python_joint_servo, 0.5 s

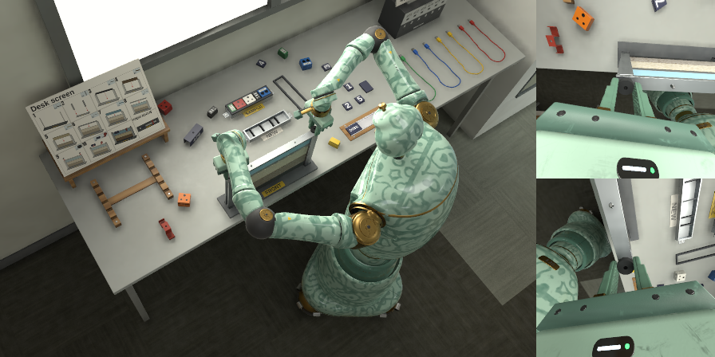R joints 121 33 -101 121 -104 98 -9, 392 -104 1011, 0 0 -100, 90 -43 0, 26. L joints 119 37 -109 87 -105 101 -21, 551 217 1008, 0 -1 -100, -59 -81 1, 26. Torso joints 279. Base. Camera 117 964 2642, 17 -43 -88, -86 -50 8
right.servo_j([2.118, 0.571, -1.768, 2.118, -1.816, 1.709, -0.150])
right.gripper.move(0.026)
left.servo_j([2.085, 0.650, -1.904, 1.525, -1.833, 1.763, -0.359])
left.gripper.move(0.026)
torso.move(0.279)
base.move(0.000, 0.000, 0.000)

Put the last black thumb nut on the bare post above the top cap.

right.servo_j([2.116, 0.572, -1.772, 2.110, -1.817, 1.708, -0.161])
right.gripper.move(0.016)
left.servo_j([2.082, 0.649, -1.904, 1.524, -1.834, 1.760, -0.358])
left.gripper.move(0.016)
